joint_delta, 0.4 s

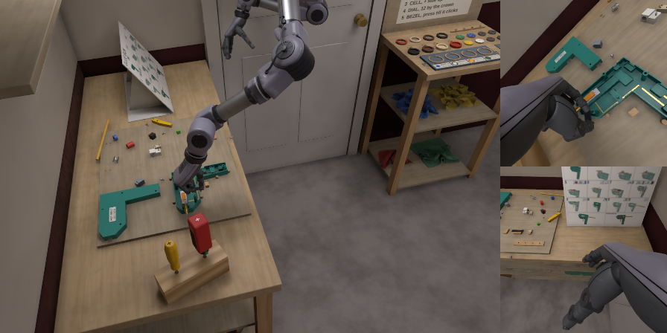R joints -29 1 136 -157 91 -165, 222 -64 1049, -37 43 -82, 92 6 -39, 96, tips 15 -12 123, 26 105 124, 5 106 125, -16 106 122, -40 102 103. L joints -31 65 84 61 -38 13, 281 657 944, -29 -5 -95, -92 -26 30, 7, tips 16 -30 124, 22 -60 126, 5 -45 63, -12 -43 56, -28 -40 51. Torso joints 730. Base. Camera -9 1506 1846, 10 -73 -68, -99 -10 -4

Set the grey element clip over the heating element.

R501501500501500501500 L510410508143558884493t507466485i497534481m500500500r500501500l500500500
